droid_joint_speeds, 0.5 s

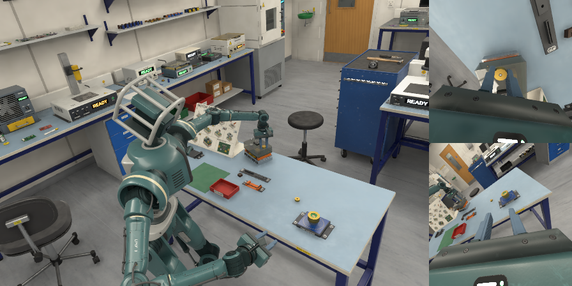R joints 32 67 -43 107 127 -32 137, 494 -198 1013, 48 82 -31, 76 -56 -32, 36. L joints 65 74 -76 55 90 -78 86, 412 641 895, 0 0 -100, -96 -28 0, 24. Torso joints 427. Base. Camera 562 -984 1883, -24 84 -50, 97 21 -12

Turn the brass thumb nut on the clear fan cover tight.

[0.00, 0.00, 0.00, 0.00, 0.00, 0.00, 0.00, 0.67, -0.03, 0.00, 0.04, 0.00, -0.02, -0.01, -0.75, 1.00, 0.000, 0.000, 0.000, 0.000]
